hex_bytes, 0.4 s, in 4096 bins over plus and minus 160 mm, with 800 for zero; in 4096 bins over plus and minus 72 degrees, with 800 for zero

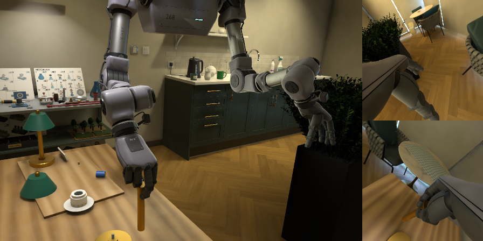R -72 349 599, 1 100 0, 63 -1 -78, 7, tips 15 35 124, 21 53 125, 5 59 126, -12 43 56, -28 40 51. L 463 287 843, 5 98 -18, -86 -5 -51, 96, tips 15 12 123, 26 -105 124, 5 -106 125, -16 -106 122, -40 -102 103. Base. Camera 1303, 1 27 96, 100 -5 0

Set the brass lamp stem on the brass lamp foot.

73F6928257EE80B491FFF8008008008008008008007F47F6800800800800800800800800800800800800000800800800800800800800800800800800800800800800800800800
